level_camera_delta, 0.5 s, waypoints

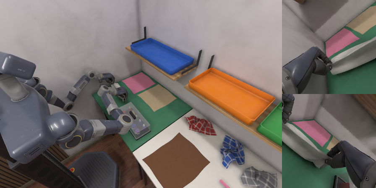R -196 836 853, 17 97 19, 71 -25 65, 0, tips 15 38 125, 20 52 126, 4 50 126, -13 47 122, -28 49 109. L -315 834 1027, 20 97 15, -77 25 -59, 0, tips 12 -40 123, 17 -54 126, 4 -53 125, -12 -47 122, -27 -49 109. Base. Camera 915, -4 69 72, 100 6 0

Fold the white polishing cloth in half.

R487519490504500496501t502522492i499486494m500494497r500501500l500501500 L486518491503500496500t506479491i502517493m500504498r500500500l500500500 B500500500
